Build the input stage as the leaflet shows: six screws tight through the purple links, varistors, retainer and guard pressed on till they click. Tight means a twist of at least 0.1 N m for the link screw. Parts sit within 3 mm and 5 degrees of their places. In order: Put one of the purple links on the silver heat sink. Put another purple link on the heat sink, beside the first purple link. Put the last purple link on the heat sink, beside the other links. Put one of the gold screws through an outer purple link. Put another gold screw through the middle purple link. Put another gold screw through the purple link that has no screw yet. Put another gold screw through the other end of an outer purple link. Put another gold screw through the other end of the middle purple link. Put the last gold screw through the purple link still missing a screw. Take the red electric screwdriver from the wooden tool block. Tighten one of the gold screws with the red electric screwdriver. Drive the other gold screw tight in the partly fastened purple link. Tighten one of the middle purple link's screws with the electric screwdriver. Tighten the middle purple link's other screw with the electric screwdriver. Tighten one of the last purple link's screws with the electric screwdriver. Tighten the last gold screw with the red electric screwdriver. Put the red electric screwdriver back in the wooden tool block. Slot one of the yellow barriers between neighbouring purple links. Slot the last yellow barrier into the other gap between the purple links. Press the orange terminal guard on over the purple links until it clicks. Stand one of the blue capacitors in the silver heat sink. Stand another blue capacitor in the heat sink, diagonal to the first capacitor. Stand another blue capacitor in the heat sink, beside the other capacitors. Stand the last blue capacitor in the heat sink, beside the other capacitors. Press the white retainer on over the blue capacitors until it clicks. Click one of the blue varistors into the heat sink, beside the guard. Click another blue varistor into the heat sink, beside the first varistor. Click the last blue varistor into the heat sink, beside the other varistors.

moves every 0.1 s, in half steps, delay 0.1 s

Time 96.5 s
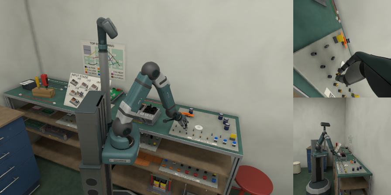C527 R579700532549586486538493592000t515537625i516558626m507543571e508580484

R407454552500478500500
R403454551500476502500
R399456553500474502500
R398466557500472502500
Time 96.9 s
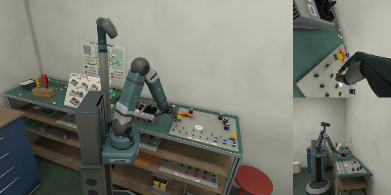C527 R560691542551586494522493597000t515537625i516558626m507543571e494574480

R397476562502472500500
R400488571502470500500
R401494575502470502500
R400500577500470502500
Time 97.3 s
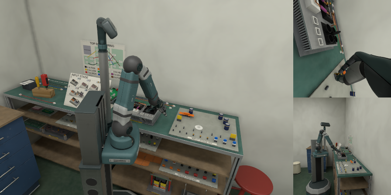C527 R541688555551586505502493600000t515537625i516558626m507543571e487572479

R400500579500470502500
R400500579500470502500
R398500577502472502500
R395500572502472500500
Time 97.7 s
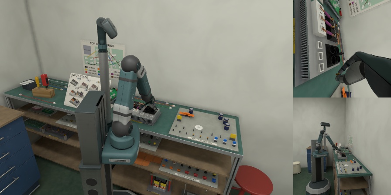C527 R522688571549586514482494598000t515537625i516558626m507543571e485573484

R394502570502472500500
R399500575500474500500
R406502580500476502500
R418506581502480502500
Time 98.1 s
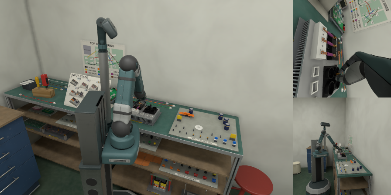C527 R503688585545586523465494593000t515537625i516558626m507543571e482575491

R434512573502484502500
R459522547
R480530519
R491522502502498500500
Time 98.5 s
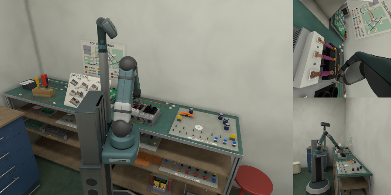C527 R495692596543586526459493591000t515537625i516558626m507543571e480579500

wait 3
R500500500
hold
hold
R500502500
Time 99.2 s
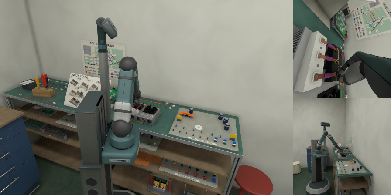C527 R494693596543586527458493590000t515537625i516558626m507543571e480580501

hold
R500504502
R500504500
R500506500
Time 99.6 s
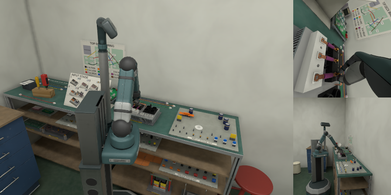C527 R494694596543586527458493590000t515537625i516558626m507543571e480580501

R500506498
hold
hold
R500500500
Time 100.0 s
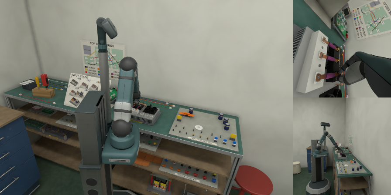C527 R494694596543586527458493590000t515536625i516559626m507543571e480580502

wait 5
Rt501502499i500498499
Rt499500500i500499500
Rt500498500i500502500
Rt500496500i500504500
Rt500493500i499506500m500500501
Rt500493500i499504500m500500502
Ri499501500
Rt501499500m500500502
